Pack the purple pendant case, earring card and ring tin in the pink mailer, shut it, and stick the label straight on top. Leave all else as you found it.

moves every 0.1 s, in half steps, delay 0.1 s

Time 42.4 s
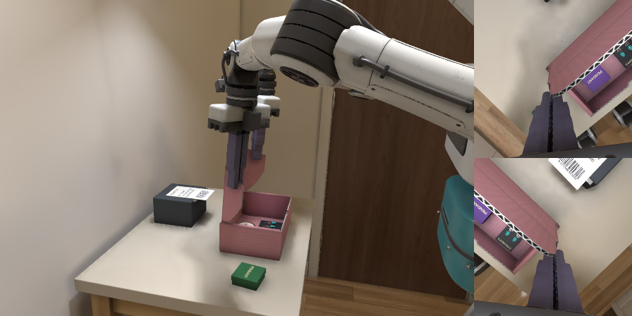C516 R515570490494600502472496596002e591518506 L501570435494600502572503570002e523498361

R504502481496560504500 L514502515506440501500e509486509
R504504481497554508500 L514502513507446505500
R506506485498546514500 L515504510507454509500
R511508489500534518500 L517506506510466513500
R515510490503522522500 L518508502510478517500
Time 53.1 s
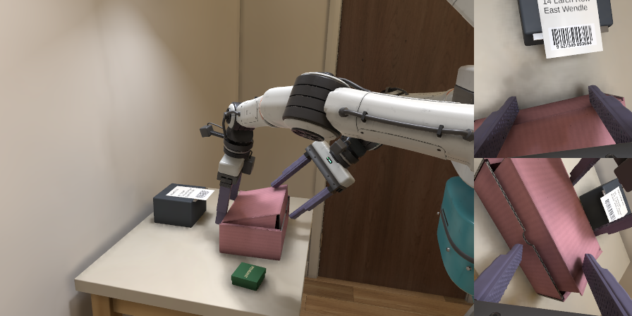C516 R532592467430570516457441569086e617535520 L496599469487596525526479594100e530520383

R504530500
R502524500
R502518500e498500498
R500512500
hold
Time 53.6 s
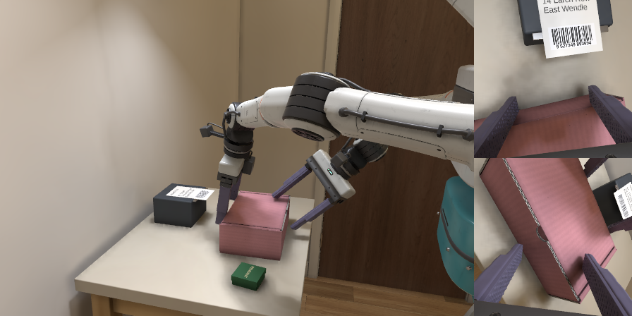C516 R533599466431570516457442569086e617538519 L496599469487596525526479594100e530519383

hold
hold
hold
hold
R500472500500498498500 L498476500
R500442500500492498460 L500448496500502502460
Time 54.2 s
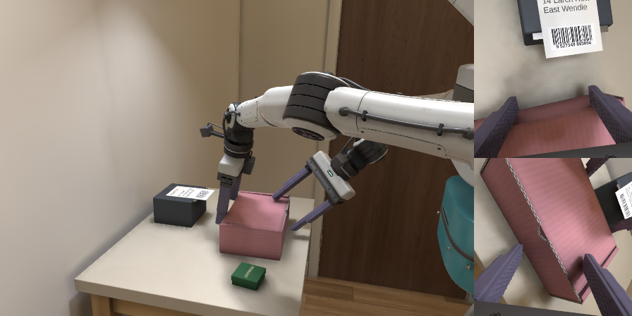C516 R533599466431571516456442569086e617538519 L496599469487596525526479594100e530519383

R502424504500474498460 L503430477497508510460e489436473
R503420508498456498460 L509430455492516517460e487418457
R493424511496446500500 L514450432487524524500
R478436515496444502465 L519478417485530526500
R456454519496450504500 L516494430486526518460
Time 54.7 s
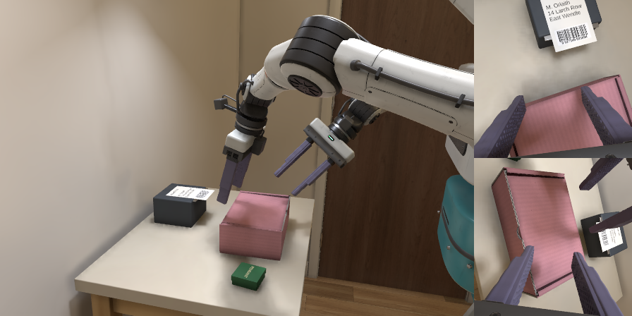C516 R532579468431571491435443550044e633525523 L498583458475595522542490590069e527502373

R440468525497454508500 L513500452489520509460
R425484529497458510500 L509504471493512505460
R409498533496462515500 L505504487496506500460
R401514531494466521500 L500502498498500498460
R399526530491468525500
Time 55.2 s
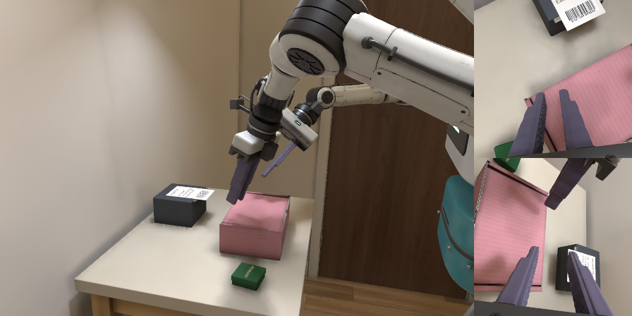C516 R511573476434564460426438524041e630524523 L501583448471594519554500584020e525495364

R408540519489470529500 L500500502500500500500
R419550509486470536500 L500500500
R436548503486474536500
R458540499489482529500
R477528497492490519500
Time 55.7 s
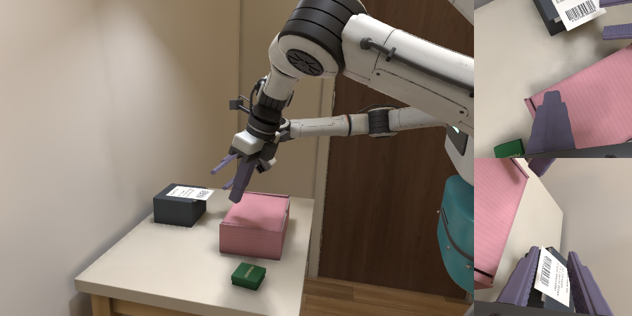C516 R489583480433537436442420514041e609547514 L500583448471594519554500584000e525495364

R492514497497496508500
hold
hold
hold
R492514501e490516487
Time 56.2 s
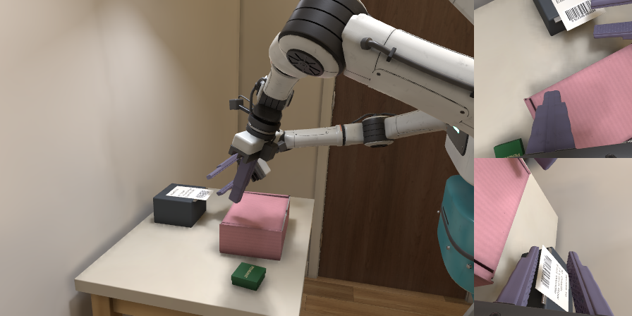C516 R487586480433532433446417514041e605553510 L501583448471594519554500584000e525495364

R482526502e477524474
R476522501
R476508505
R484500504
hold
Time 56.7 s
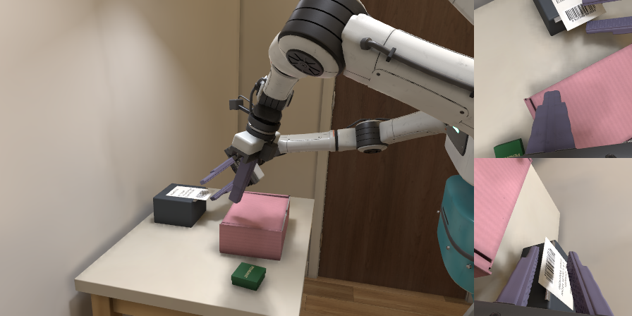C516 R482590481433532433446417514041e599556505 L501583448471594519554500584000e525495364

hold
R500500500500500500460
hold
hold
hold
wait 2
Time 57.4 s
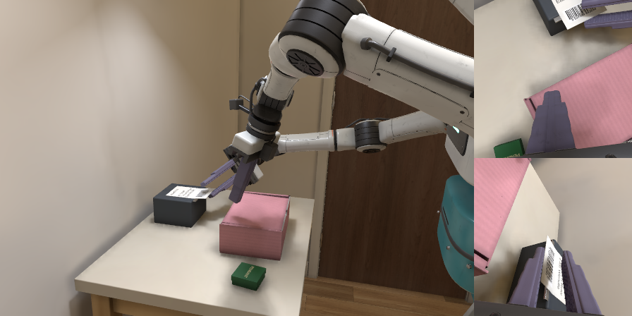C516 R482590480434532432446417514015e598556504 L501583448471594519554500584000e525495364

hold
hold
hold
hold
R498486502502502504500
R500458500506502513500
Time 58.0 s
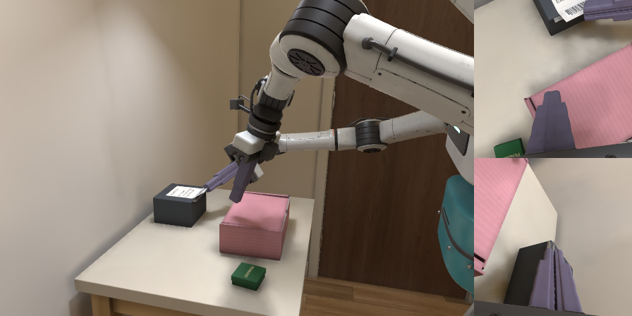C516 R482588481433531433447416514000e598556504 L501583448471594519554500584000e525495364

R511432493509502525500
R532430484510500531500e565520527
R561452469506498521500
R581480454501498510500
R593494447
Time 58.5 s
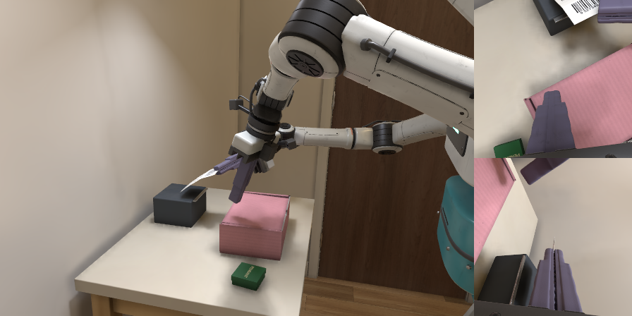C516 R491574476427522435465407508000e613558511 L501583448471594519554500584000e525495364

R594498445500496502500e587494522
R592500445e583484519
R589504448498496500500e576484513
R576508457498496500500e563492505
R557510467e546504497
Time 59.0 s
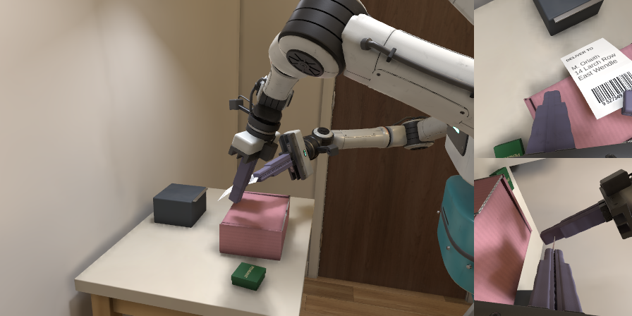C516 R517574462428521434466406508000e638556517 L501583448471594519554500584000e525495364

R530506480
hold
R500500500500498500500
hold
R500502500
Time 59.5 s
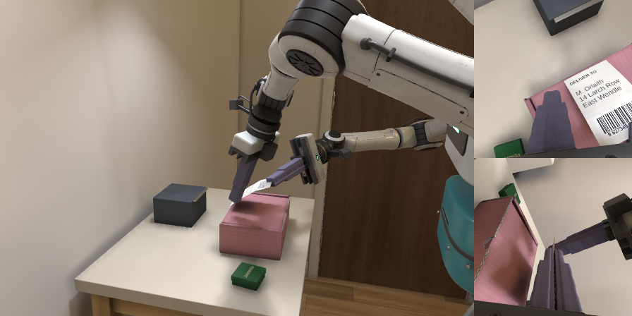C516 R522576458429521433466406508000e644557517 L501583448471594519554500584000e525495364

R504514500500498502500
R508528497498496502500 L500500504
R512534497e510534483 L505504526
R514532496e516536480 L512510549
R514532498e516530482 L517514564
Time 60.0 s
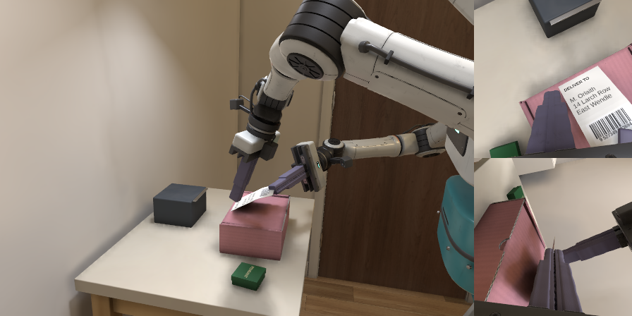C516 R524581458430520432466406508000e645561514 L501584452471594519554500584000e526496366

R514532496e514522484 L516518567
R512532497 L511530545
R510528497500500500515 L504538522
R504510498 L501534506
R498492500 L500522502
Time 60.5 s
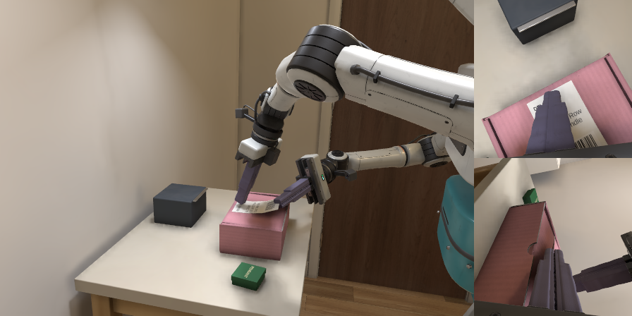C516 R527589457430519432467406508000e649567510 L504591464471594518554500584000e530504380

L500510500
hold
hold
hold
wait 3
R498500502
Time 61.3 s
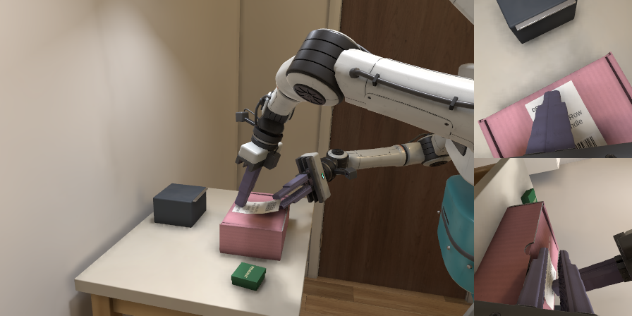C516 R527588457430520432467406508016e649567511 L504592464471594519554500584000e530506380

hold
R498500500
R498500500
hold
R502500504
R514492515
R526486531500500500540e528494499
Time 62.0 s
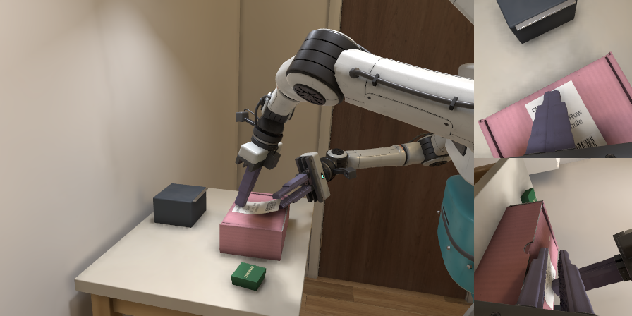C516 R527588457430520432467406508016e649567511 L504592464471594519554500584000e530506380

R524484554498500498540e527504493 Le504498504
R515482575494500497540e515512488 L502504500
R505480598489502495540e499510494 L508492497
R503476614489502493540e488506499 L520480496
R513466613491502493529e486498504 L535480492
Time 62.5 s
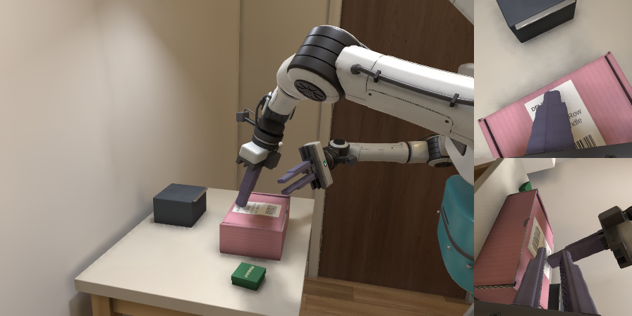C516 R532583475429518432464407512032e654567510 L505592463471594519554500584000e531504380

R524458600491502495500 L547496489
R531456573e505486507 L533514492
R531460545e513490505 L516524496
R520478520 L506520497
L502506500
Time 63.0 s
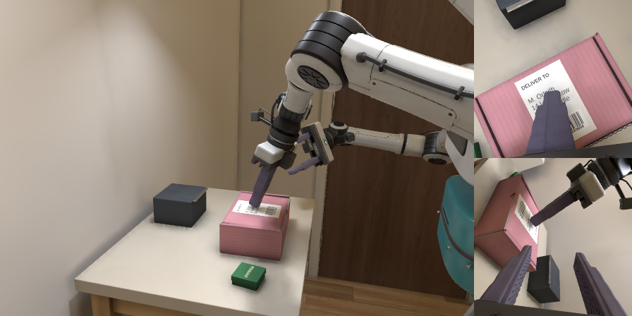C516 R539572498429517431461410518061e654565511 L513592462471594519554500584000e532501379

L508490497
R498502500 L520478496
L535480492
L547496489
L533514492e509490507
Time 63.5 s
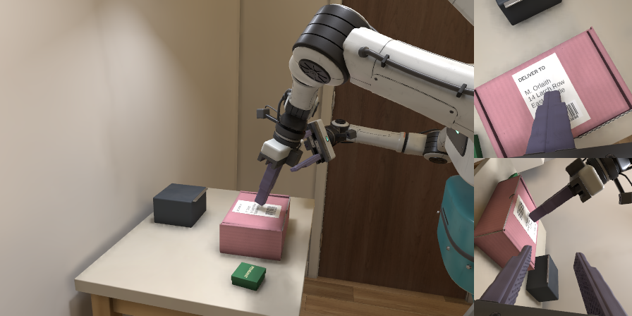C516 R539571499429517431461410518061e654565511 L518590461471594519554500584000e532498378

L516526496e505502509
L506522499e501508506
L500510500e500504502
L500506500
hold
